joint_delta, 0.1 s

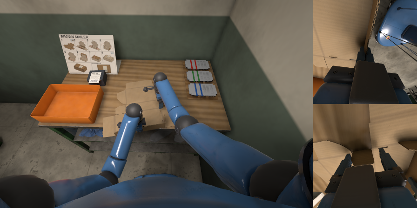R joints -17 38 54 0 -92 99, 630 -52 868, 1 0 -100, -99 -14 -1, 85. L joints -21 4 106 0 -109 -62, 429 87 864, 1 1 -100, -99 -13 -1, 7. Torso joints 712. Base. Head -3 56. Camera 100 -3 1626, 56 -3 -83, -5 -100 0

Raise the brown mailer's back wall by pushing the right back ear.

R499476559501463501499 L506502491507504497493 B500500500
